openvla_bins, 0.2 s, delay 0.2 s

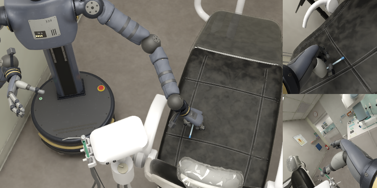R -414 26 1599, 85 50 -16, -47 60 -64, 96, tips 15 -12 123, 21 106 124, 4 106 125, -13 107 122, -28 104 102. L 253 162 2061, 4 42 91, -94 -30 18, 11, tips 17 -29 106, 17 -65 107, 6 -44 74, -10 -40 66, -22 -39 59. Camera 2520, -3 -55 -84

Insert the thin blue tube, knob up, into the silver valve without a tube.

128 128 128 128 128 128 255 128 128 128 128 128 128 128 128 128 128 128 128 128 128 128 128 129 129 128 128 128 29 128 128 128 128 128 128 128 128 128 128 128 128 128 128 128
